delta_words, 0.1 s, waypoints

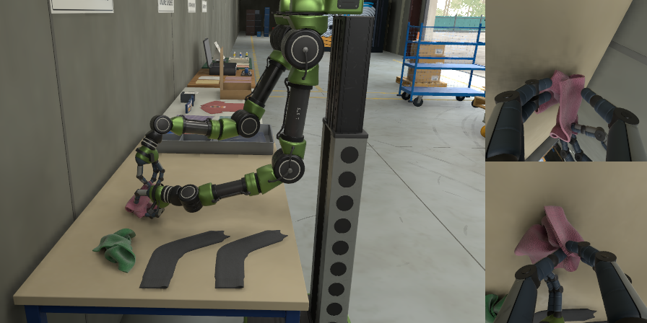R -351 637 1586, 4 100 4, 77 -5 63, 8, tips 0 -7 146, 12 8 147, -12 29 147. L -352 685 1471, -62 61 50, -70 -71 -1, 44, tips 0 32 145, 12 -29 147, -12 -30 146. Base. Camera 1556, 1 32 95, 100 -2 0

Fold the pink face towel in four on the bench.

R right 0 tipaway 0 close 8t500527484i500474487m500500500 L away 1 tipright 1 open 1t500500500i500500500m500500500 B500500500
